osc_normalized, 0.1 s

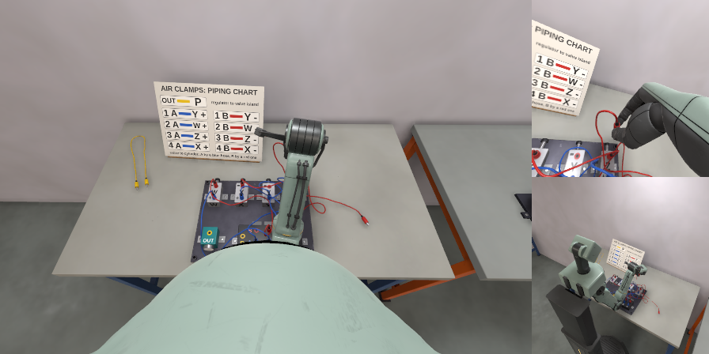R 587 -73 234, 10 15 -98, 93 -38 3, 0, tips 19 44 148, 21 70 150, 8 54 76, -13 51 67. Base. Head 0 56. Camera 101 0 811, 56 0 -83, 0 -100 0

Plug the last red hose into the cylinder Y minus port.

[-0.018, 0.034, -0.049, 0.087, -0.014, 0.037, 0.99, 0.000, 0.000, 0.000, 0.000, 0.000, 0.000, 0.000, 0.000, 0.000, 0.000, 0.000, 0.000, 0.000, 0.000, 0.000, 0.000, 0.000]
